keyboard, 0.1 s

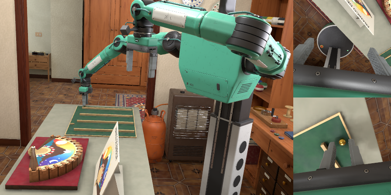R -369 638 1998, 0 100 1, 18 -1 98, 26. L -8 212 1083, 0 100 0, -67 0 75, 110. Base. Camera 672, 2 27 96, 100 -7 0

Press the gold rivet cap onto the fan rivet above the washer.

R> f3
